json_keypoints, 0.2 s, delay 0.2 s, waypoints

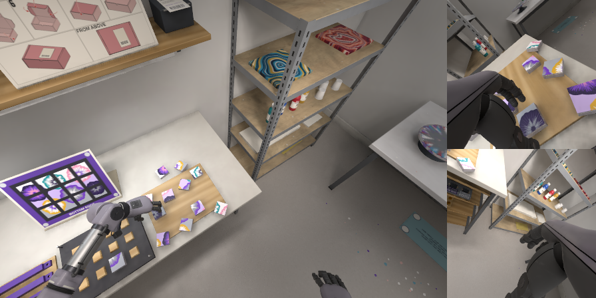R 214 -319 182, 0 -16 -99, 98 18 -3, 96, tips 15 -12 123, 26 105 124, 5 106 125, -16 106 122, -40 102 103. L 358 379 85, 0 0 -100, -69 73 0, 64, tips 15 -7 125, 24 -86 125, 5 -87 125, -11 -40 66, -27 -38 59. Base. Camera 228 14 956, 52 11 -85, 21 -98 0
{"right": {"points": [213.5, -299.4, 300.2, 156.7, -329.5, 183.5, 270.8, -308.5, 180.2], "thumb": [15.1, -12.1, 123.1], "index": [25.9, 105.4, 124.4], "middle": [5.0, 106.4, 125.3], "ring": [-16.1, 106.2, 121.7], "little": [-39.7, 102.0, 103.2]}, "left": {"points": [357.3, 378.9, 204.6, 328.8, 409.5, 84.5, 386.6, 348.3, 84.7], "thumb": [14.9, -7.1, 124.5], "index": [24.1, -86.1, 125.4], "middle": [5.0, -86.6, 125.3], "ring": [-11.3, -40.0, 66.1], "little": [-27.1, -37.8, 59.4]}, "base": [0.0, 0.0, 0.000]}

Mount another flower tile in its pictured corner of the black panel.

{"right": {"points": [213.8, -300.0, 300.5, 156.5, -328.7, 183.6, 270.6, -307.9, 180.2], "thumb": [15.0, -12.0, 123.1], "ring": [-16.1, 106.2, 121.8]}, "left": {"points": [384.3, 369.0, 191.3, 355.8, 399.5, 71.3, 413.3, 338.5, 71.4], "thumb": [14.9, -7.0, 124.5], "index": [23.9, -86.0, 125.4], "middle": [5.0, -86.7, 125.4], "ring": [-11.6, -40.9, 64.9], "little": [-27.1, -37.8, 59.5]}}
